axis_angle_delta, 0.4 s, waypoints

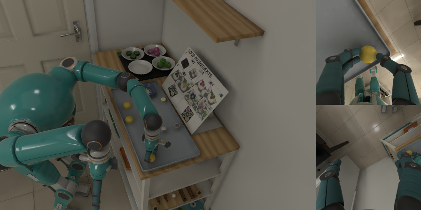R 469 -407 312, 0 0 -100, 0 100 0, 126, tips 0 -75 146, 12 74 147, -12 74 147. L 573 -98 48, 1 0 -100, -19 -98 0, 35, tips 0 26 145, 12 -25 147, -12 -26 147. Base. Camera 642 -784 1039, -6 72 -69, 99 15 7

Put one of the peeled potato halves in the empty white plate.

right position: 0.0 0.0 0.0
left position: -1.5 6.1 5.1; rotation: 0.02 -0.06 1.00 2.8; gripper: 2.0; thumb: 0.0 -0.6 -0.1; index: 0.0 0.3 -0.1; middle: 0.0 0.6 -0.1
base: 0.0 0.0 0.0
